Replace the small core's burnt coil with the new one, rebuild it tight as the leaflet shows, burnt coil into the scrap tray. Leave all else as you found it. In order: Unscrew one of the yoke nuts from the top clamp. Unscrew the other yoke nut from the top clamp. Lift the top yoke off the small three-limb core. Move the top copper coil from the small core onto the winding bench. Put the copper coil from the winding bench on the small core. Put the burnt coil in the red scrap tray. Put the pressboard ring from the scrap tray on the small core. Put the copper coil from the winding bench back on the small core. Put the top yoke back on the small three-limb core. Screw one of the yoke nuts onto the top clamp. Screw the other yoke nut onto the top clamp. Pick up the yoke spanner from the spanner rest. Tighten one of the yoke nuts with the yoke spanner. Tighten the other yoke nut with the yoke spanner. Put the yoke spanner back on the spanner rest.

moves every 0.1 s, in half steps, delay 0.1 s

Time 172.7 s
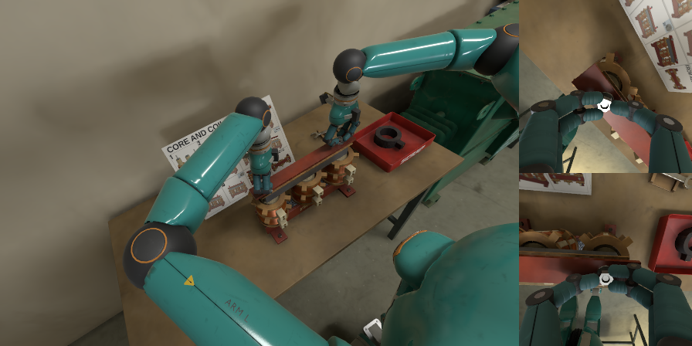C550 R541630380500600500579500561010t500484629i512512631m488511631e614573375 L484628347500600500513500599008t500514629i512489631m488490630e454573279

R500500500500442500500t500497500i500504500m500503500e500498500 L504500498499442502500t500503500i500497500m500496500
R500500500498418499500t500495500i500504500m500505500 L503500499499416502500t500504500i500496500m500495500
R500498500499398497500t500496500i500506500m500507500 L502500501502398501500t500506500i500493499m500493500
R500502500499390497500t500499500i500504500 L500502500502390501500e501490498
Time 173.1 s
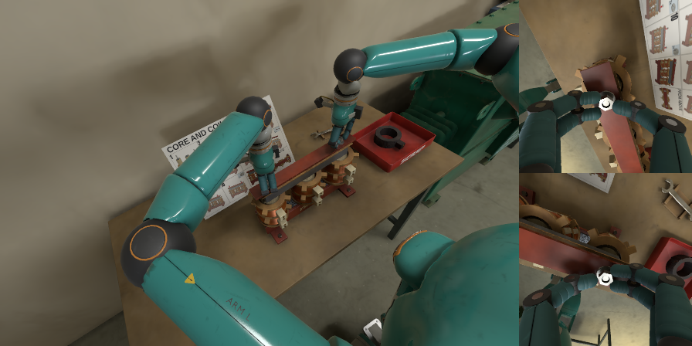C550 R540629380499600501549500587017t500481629i512515631m488514631e614573375 L485628347500600500473500596015t500518630i512485631m488487630e454571279

R500500500498390499500 L498500499502388501500t500501500i500497500
R500500500498390499500m500501499 L498498499502388501500
R500500500499388497500e502502501 L500500500502388501500e503488499
R500500500499388497500 L500498500501388503500
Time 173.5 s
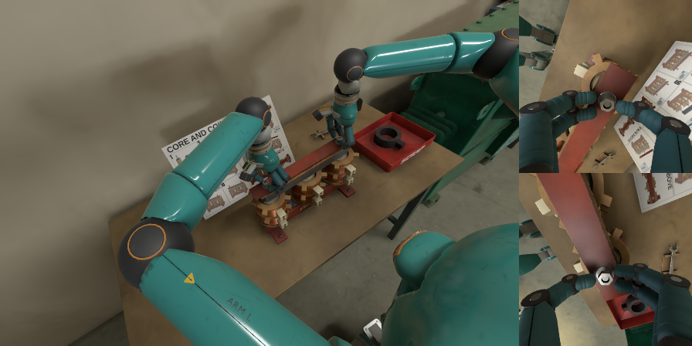C550 R540629380499600500470500595023t500479629i512519631m488519631e614575375 L485628346500600500411500546023t500521630i512481631m488482630e454569278

R500500500498388499500 L500498500501388503500
R500500500498388499500 L500500500502390501500e503488499
R502500501499388497500 L500500500502390501500
R502500501501390498500 L500500500502388501500
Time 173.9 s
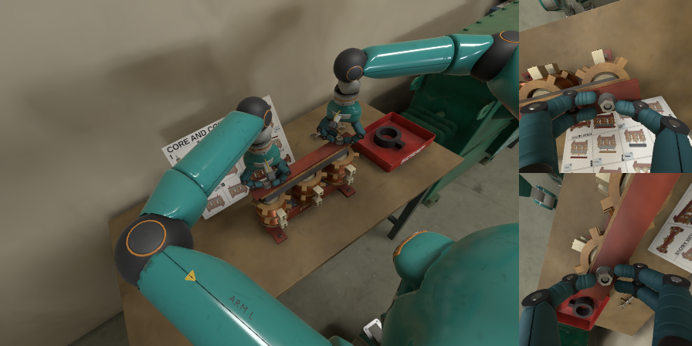C550 R540629380499600499409500542022t500479629i512519631m488519630e614576376 L485628347500600500406500466023t500521630i512481631m488481630e455567278

R500500500498390499500e500502500 L500502500502388501500e503488499
R500498500498388499500 L500500500502388501500
R500498500499388497500 L500498500502388501500
R500502500499388497500 L500500500502388501500e504486498
